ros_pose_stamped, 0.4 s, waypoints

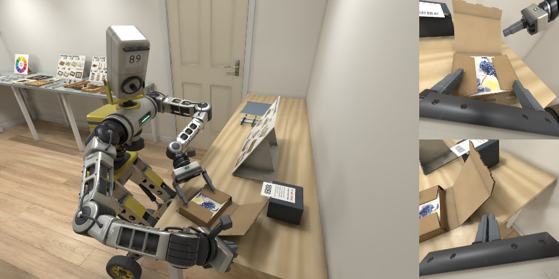R 546 -429 47, 48 58 -66, 79 -61 4, 3. L 405 -232 43, 63 -60 -50, -69 -72 0, 110. Base. Camera 553 -823 606, -16 87 -48, 98 18 0
right_pose: {position: {x: 0.5465, y: -0.4290, z: 0.0469}, orientation: {x: -0.815, y: -0.408, z: -0.376, w: 0.165}}
right_gripper: {position: 0.0026}
left_pose: {position: {x: 0.4054, y: -0.2318, z: 0.0429}, orientation: {x: 0.803, y: -0.323, z: 0.465, w: 0.186}}
left_gripper: {position: 0.1097}
base: {forward: 0.0000, left: 0.0000, turn_left: 0.000}

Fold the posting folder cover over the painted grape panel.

right_pose: {position: {x: 0.5616, y: -0.4008, z: 0.0269}, orientation: {x: -0.783, y: -0.457, z: -0.395, w: 0.145}}
right_gripper: {position: 0.0596}
left_pose: {position: {x: 0.4054, y: -0.2319, z: 0.0369}, orientation: {x: 0.808, y: -0.322, z: 0.459, w: 0.184}}
left_gripper: {position: 0.1100}
